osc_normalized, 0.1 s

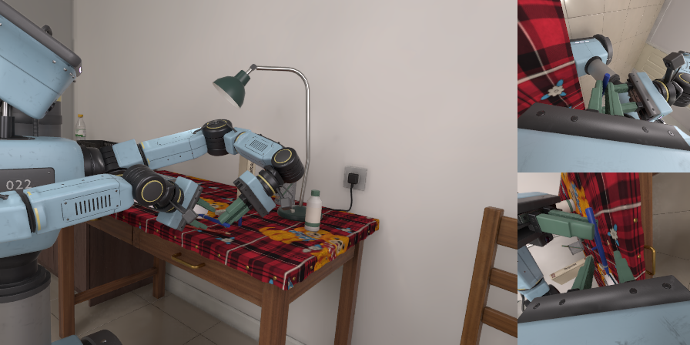R 331 345 75, -12 86 -49, 1 -49 -87, 36. L 386 362 78, -33 -66 -67, -4 -70 71, 7. Camera 981 -156 319, -68 72 -15, 71 70 7

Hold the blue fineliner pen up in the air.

[0.001, 0.019, -0.007, 0.000, 0.000, 0.000, 0.34, 0.000, 0.000, 0.000, 0.000, 0.000, 0.000, 1.00]
